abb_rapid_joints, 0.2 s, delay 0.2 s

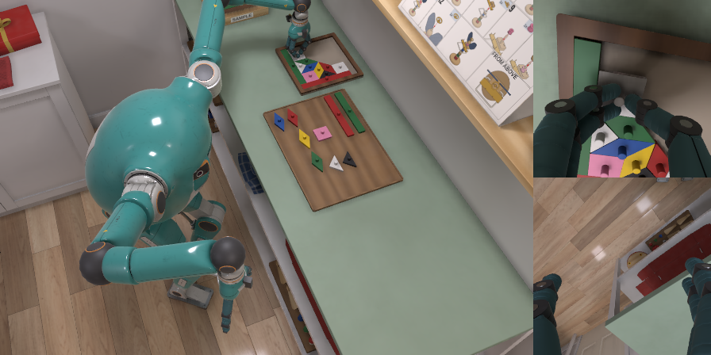R joints 37 124 8 91 -56 104 106, 407 -452 247, 0 0 -100, 0 100 0, 126, tips 0 -75 146, 12 74 147, -12 74 147. L joints 108 129 -99 92 -72 77 27, 307 656 33, 0 0 -100, 72 70 0, 3, tips 0 11 145, 12 -10 146, -12 -8 146. Torso joints 373. Base. Camera 620 -884 1443, -16 54 -82, 96 26 -1
T_ROB_R: MoveAbsJ [36.8,124.4,7.6,91.5,-56.3,103.6,105.8], vmax, fine, tool0;
T_ROB_R: g_MoveTo 126.1;
T_ROB_R: Set_thumb [0.0,-74.9,145.6];
T_ROB_R: Set_index [11.5,73.6,146.7];
T_ROB_R: Set_middle [-11.5,73.6,146.7];
T_ROB_L: MoveAbsJ [108.0,129.5,-99.3,91.7,-72.0,77.1,26.6], vmax, fine, tool0;
T_ROB_L: g_MoveTo 2.6;
T_ROB_L: Set_thumb [0.0,10.9,144.8];
T_ROB_L: Set_index [11.5,-9.5,146.2];
T_ROB_L: Set_middle [-11.5,-8.1,146.1];
Set_torso [373.2];
Set_base [0.0,0.0,0.0];

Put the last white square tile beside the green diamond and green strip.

T_ROB_L: MoveAbsJ [108.0,129.5,-99.1,91.7,-72.0,77.3,26.6], vmax, fine, tool0;
T_ROB_L: g_MoveTo 11.0;
T_ROB_L: Set_thumb [0.0,15.1,144.8];
T_ROB_L: Set_index [11.5,-13.7,146.2];
T_ROB_L: Set_middle [-11.5,-12.2,146.1];
